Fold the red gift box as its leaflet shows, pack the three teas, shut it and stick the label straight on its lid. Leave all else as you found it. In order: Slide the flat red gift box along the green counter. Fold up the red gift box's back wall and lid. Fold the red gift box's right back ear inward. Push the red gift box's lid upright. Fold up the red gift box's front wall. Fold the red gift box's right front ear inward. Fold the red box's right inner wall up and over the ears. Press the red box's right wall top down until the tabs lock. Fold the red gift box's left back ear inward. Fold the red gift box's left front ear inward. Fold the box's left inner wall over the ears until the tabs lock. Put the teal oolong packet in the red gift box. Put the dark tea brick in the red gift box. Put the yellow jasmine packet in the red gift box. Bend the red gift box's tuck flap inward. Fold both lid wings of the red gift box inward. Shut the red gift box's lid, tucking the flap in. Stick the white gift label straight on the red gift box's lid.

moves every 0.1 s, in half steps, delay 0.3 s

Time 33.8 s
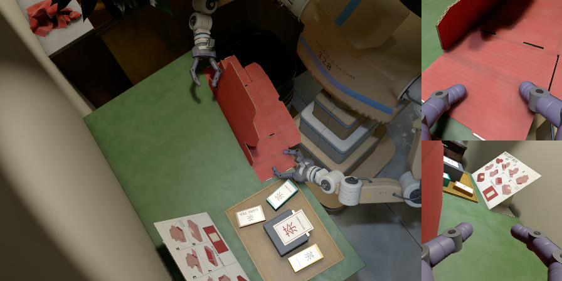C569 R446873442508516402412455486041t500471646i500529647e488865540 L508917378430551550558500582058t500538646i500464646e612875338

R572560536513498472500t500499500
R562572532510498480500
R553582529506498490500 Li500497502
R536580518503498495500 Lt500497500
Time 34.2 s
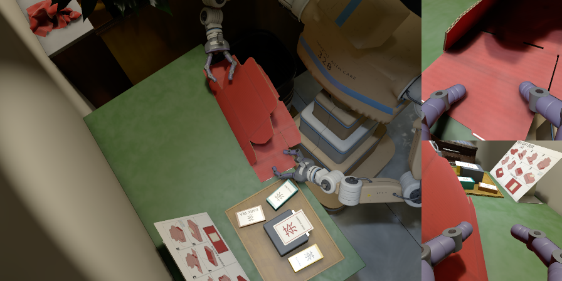C569 R458879449514522403404478481042t500471647i500529647e498866545 L508917378430551550558500582058t500538646i500464646e612875338

R522570509
R510552504 L503518499498500496500i500496501
R502532501t500500499 Lt500497500
R497502498
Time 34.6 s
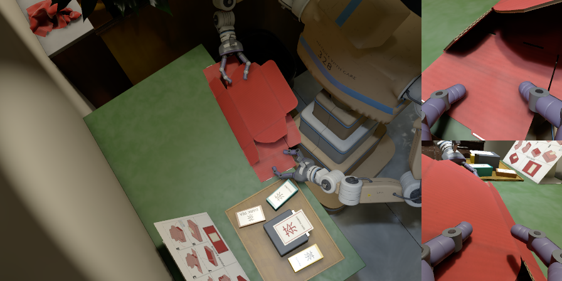C569 R471897456518525405403492479042t500470646i500529647e506867547 L508917378430551549557500582058t500538646i500464647e612875338

R492474495
R483440489500502504500
R475414484497502508500 Lt500496500
R466416479492500516500
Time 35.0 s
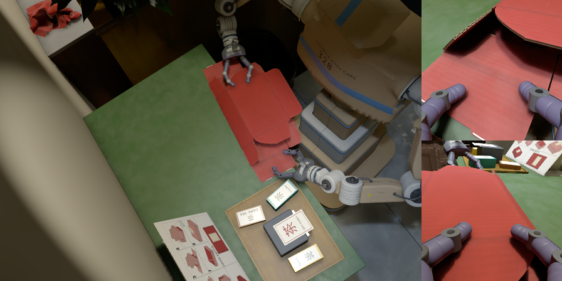C569 R472904456518525405403492479043t500470646i500529647e506868547 L508917378429551549557500582058t500538646i500464647e612875338

R458426473487500528500
R452432472484502533500t500500501
R450436471484502533500
R450446471485502535500
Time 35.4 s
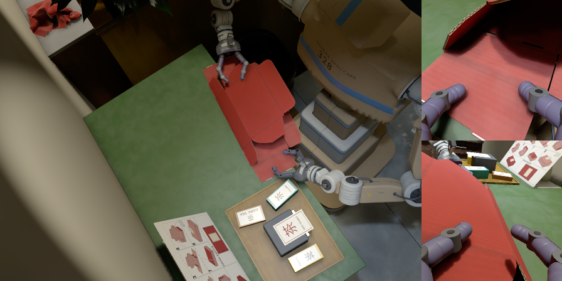C569 R467890454516525404403485480042t500470645i500529647e504867547 L508917378429551549557500582058t500538646i500463647e612875338

R450460471485504535500
R448474470486504534500 Li500495501
R448482467487506536500
R449488468488506535500 Li500495500
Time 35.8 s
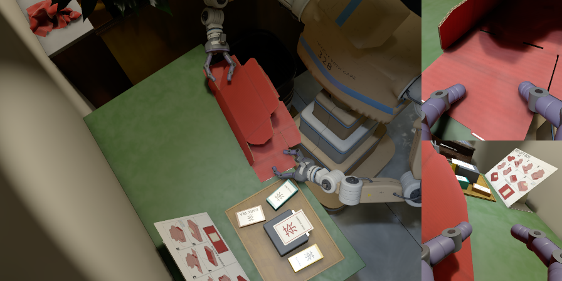C569 R456877447510517402410460483042t500470646i500529647e497867544 L508917378430551549557500582058t500538646i500463647e612875338

R445492468488506535500
R436502462489508536500
R427512459492512535500
R423520465494516529500
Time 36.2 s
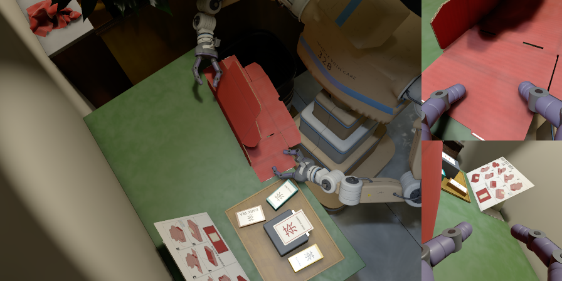C569 R444872441504509400423436491042t500470646i500529647e490868539 L508917378430551549557500582058t500538646i500463647e612875338

R428526483494520520500
R444528526494526501500
R462526568493534481500
R483518586492540471500
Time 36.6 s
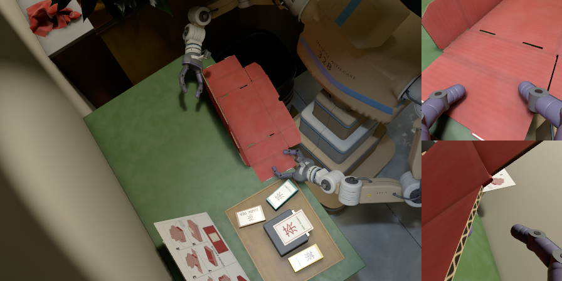C569 R428874433495502400441419502042t500470646i500529647e482869530 L508917378430551550558500582058t500537646i500463646e612875338

R504506583489540469500 Li500495502
R520494577488542466500
R526488568489540469500
R520490543493526481500
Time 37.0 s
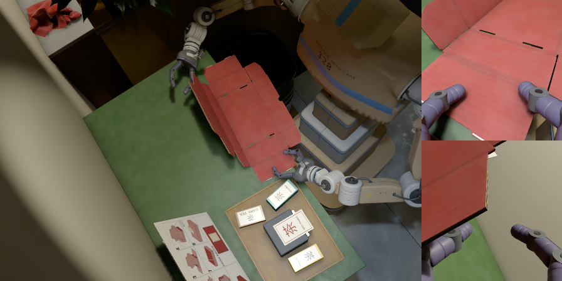C569 R418880444472499404437425519042t500470646i500529647e491874532 L508917378430551550558500582058t500537646i500463646e612875338

R508494514
hold
R499498497500500500500
Lt500497499
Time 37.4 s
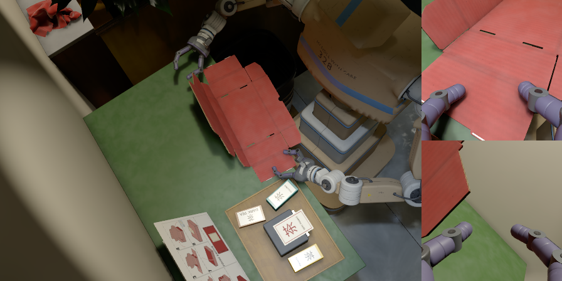C569 R422879458448500415431440542042t500470646i500529647e511880536 L508917378430551549557500582058t500537646i500463647e612875338

hold
hold
hold
R502498497 Lt500497500
R500500496 Li500495501
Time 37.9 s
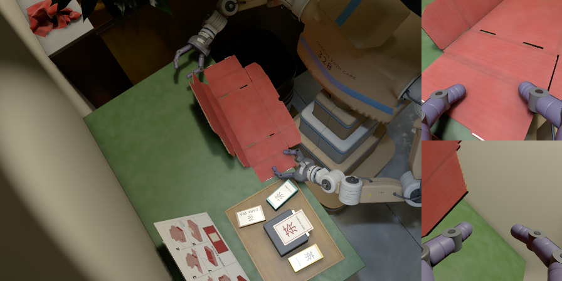C569 R422879459447500415431441542042t500470646i500529647e512880536 L508917378429551549557500582058t500538646i500463647e612875338

hold
hold
hold
R500512507524500510500t500511500i500489500 L503520499
R499526513545500522500t500509498i500487497 L503522499
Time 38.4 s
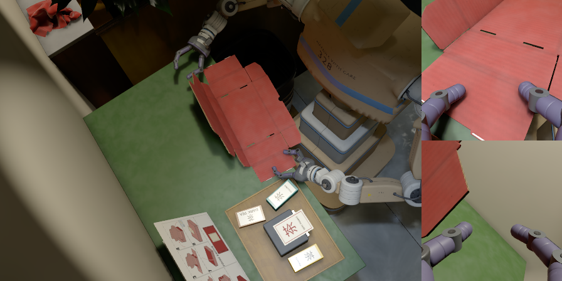C569 R422879458447500415431441542042t500470646i500529647e512880535 L508917378429551549557500582058t500538646i500463647e612875339

R499532513555498525500t500504500i500496500
R499532513558500525500t500504499i500495499
R499532513558500525500t500516494i500479492
R499532513555500525500t500503500i500498500
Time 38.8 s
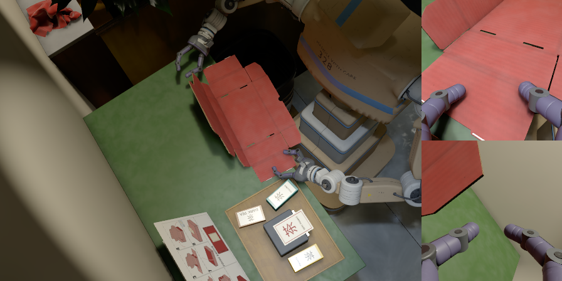C569 R421883460447513416438427528024t500479645i500519646e510877539 L508917378429551549557500582058t500538646i500463647e612875339

R500534512555500525500t500508497i500487495 Lt500496501
R500532512556500524500t500493503i500510504
R497532512556500524500
R500532512556498524500 Lt500497500i500495500
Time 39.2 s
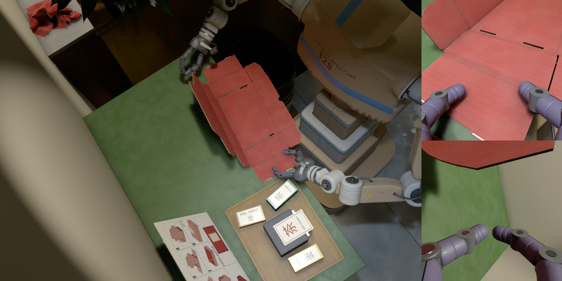C569 R421892464442536427454412492007t500487644i500510643e508871544 L508917378429551549557500582058t500538646i500463647e612875339

R515530507555494521500
R528528504555490518500
R538528500556484516500
R540528497554482515500
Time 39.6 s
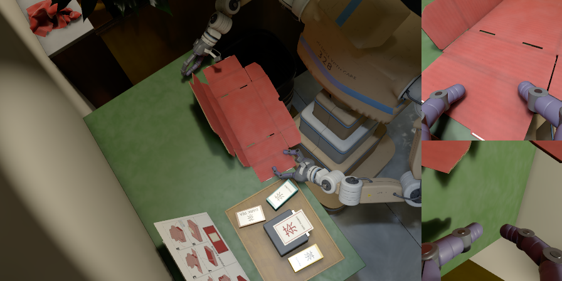C569 R421899467435553445471416454019t500482646i500517646e505869546 L508917378430551550558500582058t500537646i500463646e612875338

R526534488549484512500 Li500496501
R509540475537488509500 Lt500498500
R496538455520494506500
R495534440509498501500
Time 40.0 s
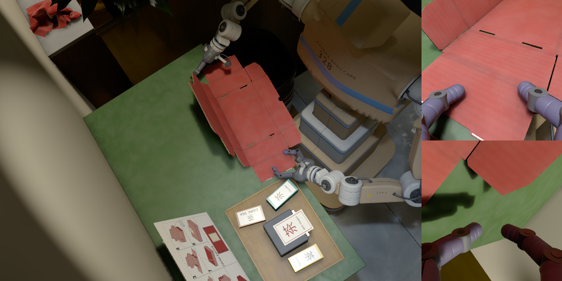C569 R427905468433562459485435425020t500481646i500518646e504868545 L508917378430551550558500582058t500537646i500462646e612875338

R507524443 Li500496502
R518512460498500499500
R522502483487504494500t500499501
R521496501477510488500
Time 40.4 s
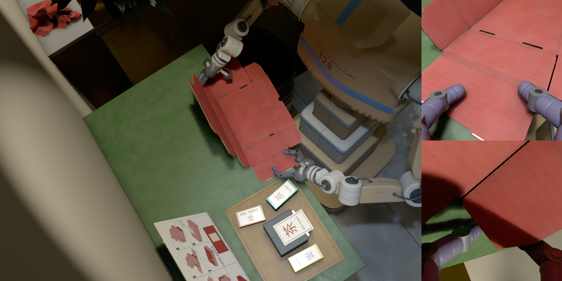C569 R428914459433566468492450414020t500481646i500518646e502878535 L508917378430551550558500582058t500537646i500463646e612875338

R522490514467514481500t500496502
R528488520462516478500
R528488523461518475500 Li500495501
R526486519460518473500t500499500
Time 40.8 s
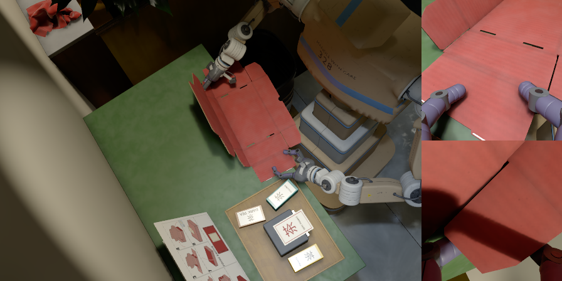C569 R432915455435566463485441421018t500483646i500518646e505881532 L508917378429551549557500582058t500538646i500463647e612875338

R520488513464518470500
R516490508466518467500 Li500495501
R512492503469518466500
R511494502469518464500t500501499
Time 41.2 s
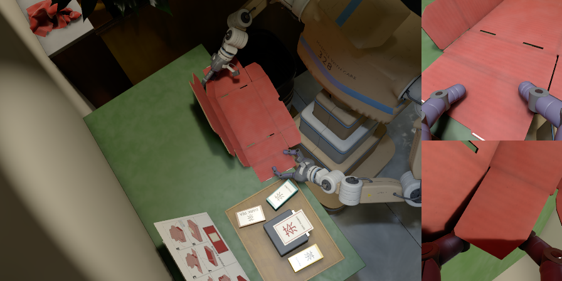C569 R438912459442566452463426444021t500480647i500518646e509876540 L508917378429551549557500582058t500538646i500463647e612875338

R511492502469518464500
R512492503470518465500
R512494503470518465500t500501500 Li500494501
R512494503470516465500
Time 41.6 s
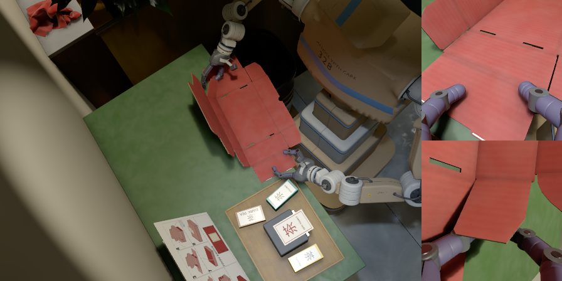C569 R441911460452567443438428468021t500480646i500518646e507871544 L508917378429551549557500582058t500538646i500463647e612875338

R514492500470516465500
R515490498473516464500
R520488494478516460500
R525486487483514456500
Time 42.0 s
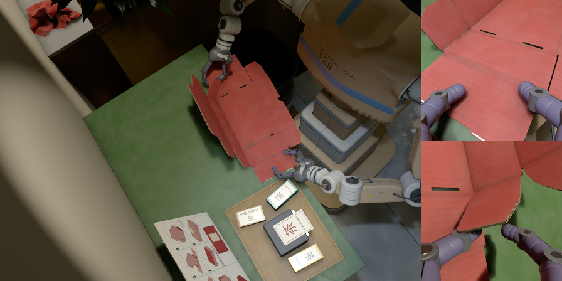C569 R444910460462564434418444493020t500481646i500518646e507869547 L508917378429551549557500582058t500538646i500463647e612875338

R527484484484512454500
R528484482484512454500
R528484482484512454500
R527486484485510460500
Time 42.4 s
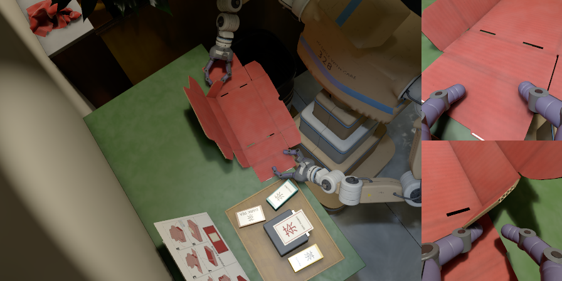C569 R449908459473563427405471510020t500482646i500518646e506867547 L508917378429551549557500582058t500537646i500463647e612875338

R521492482492500483500
R516496479497488508500
R511500479505480527500
R509504478507474538500
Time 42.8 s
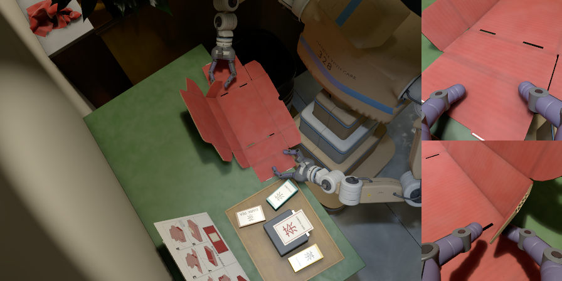C569 R455905455486561422402502519020t500482646i500519646e502866547 L508917378429551549557500582058t500537646i500463647e612875338

R509506478508472540500
R508506479509474539500i500499500
R506502487506486525500i500498500
hold
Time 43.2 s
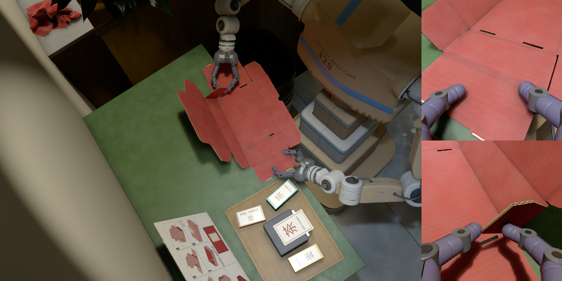C569 R457906451486561422402481502022t500481646i500519646e502867546 L508917378429551549557500582058t500537646i500463647e612875338

hold
hold
R504502490504488517500
R507506481506476535500
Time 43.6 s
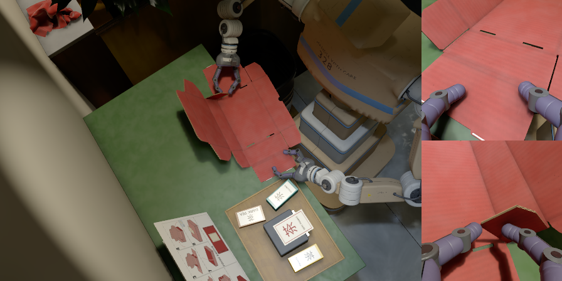C569 R458906449484561423406467493020t500481646i500518647e502868545 L508917378429551549557500582058t500537646i500463647e612875338

R506506480509474541500
R502504482510474540500
R498504485510472540500
R492506486512472541500
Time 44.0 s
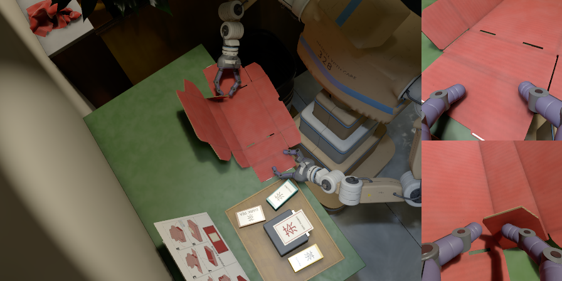C569 R459907446483561423414453482020t500481646i500518647e502869544 L508917378429551549557500582058t500537646i500463647e612875338

R491506487512474541500
R491506487512474541500
R493506489512472541500i500501501
R493506489512472541500
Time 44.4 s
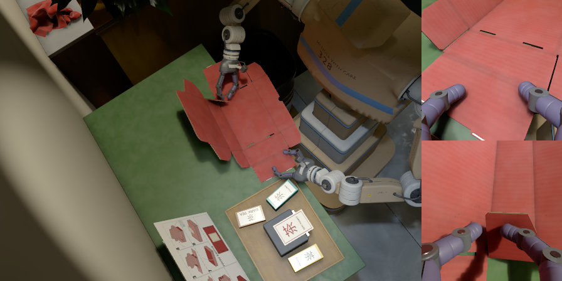C569 R458909443480562424438432462019t500481646i500517646e501871542 L508917378429551549557500582058t500537646i500463647e612875339

R490506489512472541500
R489504488513474539500
R489502488514474537500i500502500
R488502490515474540500
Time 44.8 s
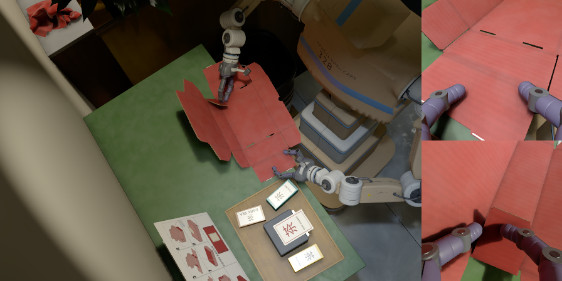C569 R456910441476562425470422445019t500481646i500517647e500872541 L508917378429551549557500582058t500537646i500463647e612875339

R488504490515472540500
R488502490514476535500
R491500492510484525500
R496498495505490515500i500499500
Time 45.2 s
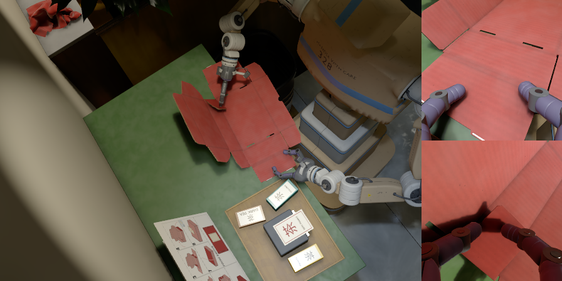C569 R454912439473562426506425434021t500481646i500518647e499873539 L508917378429551549557500582058t500538646i500463647e612875339

R501496498499502497500
R505496503492512483500t500501500 Li500497501
R510496506488520471500 Lt500499500
R514494509487524464500 Li500498501
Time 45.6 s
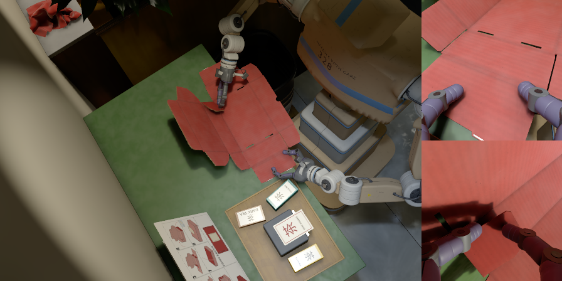C569 R452912438472562427524431432021t500481646i500519647e497873538 L508917378429551549557500582060t500537646i500461647e612875339

R515494510487528461500
R514494509487528461500 Li500499501
R512492510486526463500
R509490513489524465500
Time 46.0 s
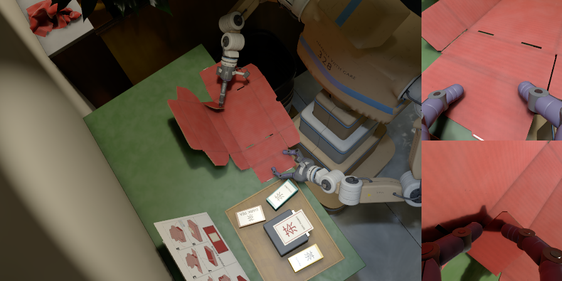C569 R454911439474562426497423436019t500482646i500518647e498873539 L508917378429551549557500582060t500537646i500461647e612875339

R505488515491522466500 Li500499501
R501486517491520469500 Li500500501
R501486517493520470500
R501484517493522470500
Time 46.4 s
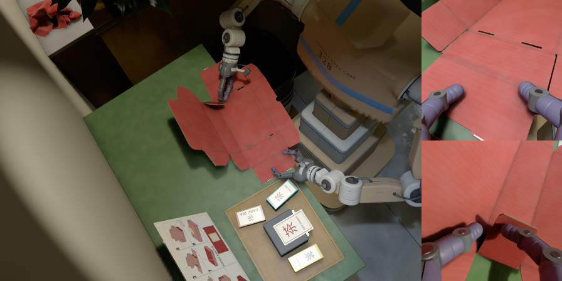C569 R456910442477562425464423447019t500482646i500518647e500872541 L508917378429551549557500582060t500537646i500461647e612875339

R501484517493520470500 Li500501501
R501486517493520470500
R502486515493520470500 Li500501500
R502484515493520470500
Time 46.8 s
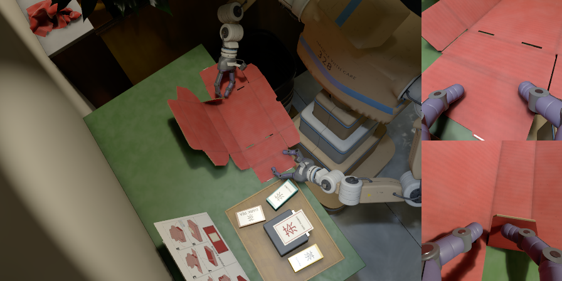C569 R456907446479563425439432460019t500482646i500518647e500868544 L508917378429551549557500582060t500538646i500462647e612875339

R501484517493520470500
R501486517493520470500 Li500502501
R501486517493522470500
R501486517492522471500
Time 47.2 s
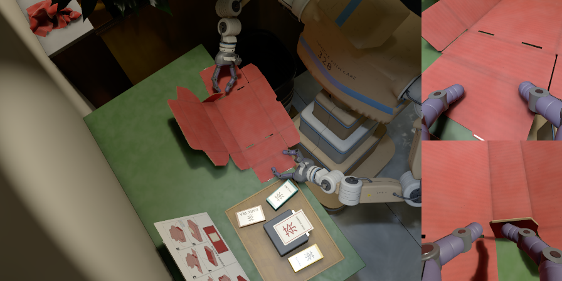C569 R456904450483563424420446474019t500482646i500518647e499865546 L508917378429551549557500582060t500538646i500462646e612875339

R503486518492520471500
R501484517493520470500 Li500503501
R501484517493520470500
R501484517493520470500
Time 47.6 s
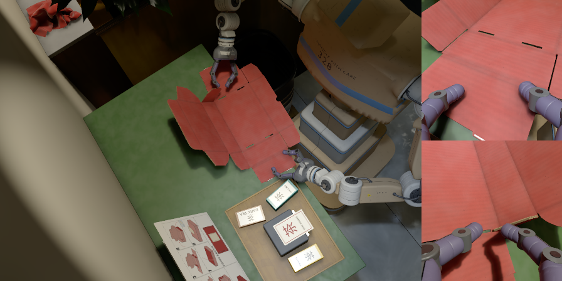C569 R456901454485562423407465490019t500482646i500518647e501863548 L508917378429551549557500582060t500538646i500462647e612875339

R501486517493520470500 Li500503500
R502486515493520470500
R502486515493520470500
R502486515494518472500
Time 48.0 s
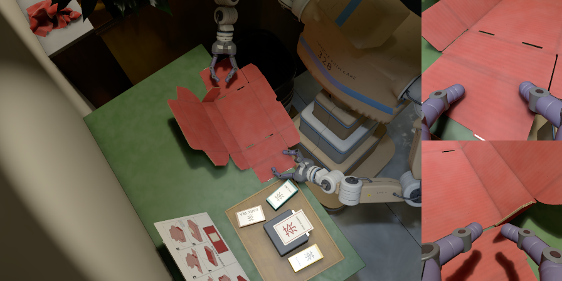C569 R456898458487562422401488506019t500482646i500518647e502861550 L508917378429551549557500582060t500538646i500462647e612875339

R501490510496512483500 Lt500497500
Li500504501
hold
hold
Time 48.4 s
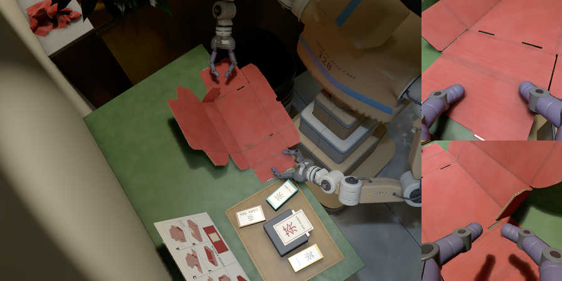C569 R456896462489560421403509520019t500482646i500518647e504860551 L508917378429551549557500582060t500538646i500462646e612875339

R464502489493504522500t500489500i500511500 L508526503
R427506480485508543500 L508530503i500505500
R412506478482510550500t500491500
R411506480482510550500
R410508478484510551500
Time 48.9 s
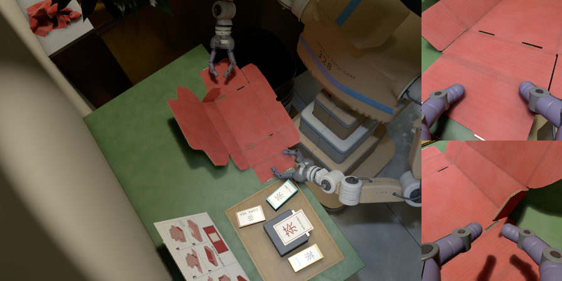C569 R455896462488560421403508521020t500481646i500518647e505862551 L508917378429551549557500582060t500538646i500462647e612875339

R408508477483512553500
R411508477481512552500 Li500506500
R411508477484510551500
R416508473487508551500 L508530503t500496500
